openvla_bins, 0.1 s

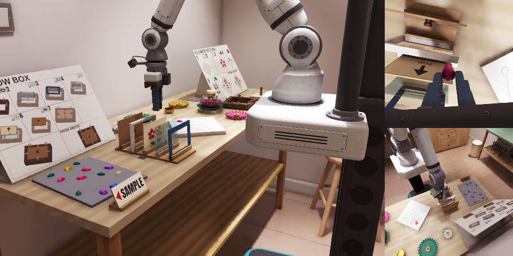R -119 -74 1209, 0 96 30, 23 -29 93, 19. Base. Camera 1200, 0 -95 -31

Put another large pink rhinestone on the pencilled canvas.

137 123 144 129 124 126 37 128 128 128
